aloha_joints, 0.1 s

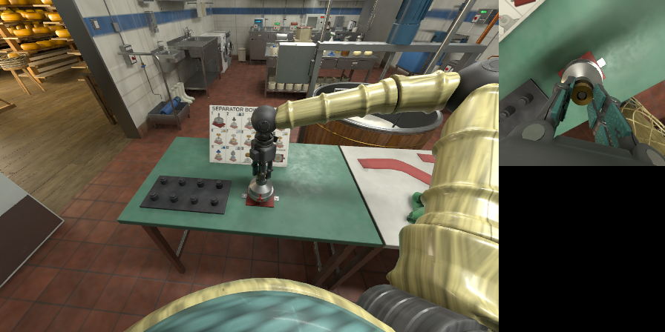R joints 123 52 56 125 103 74 137, 598 -209 157, 0 0 -100, -95 -31 0, 32. Torso joints 599. Head -16 42. Camera 130 -24 654, 71 -20 -68, -28 -96 0
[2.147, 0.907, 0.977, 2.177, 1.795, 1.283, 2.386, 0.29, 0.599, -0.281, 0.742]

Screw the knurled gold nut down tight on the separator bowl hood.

[2.164, 0.898, 0.956, 2.178, 1.803, 1.267, 2.786, 0.38, 0.599, -0.280, 0.742]
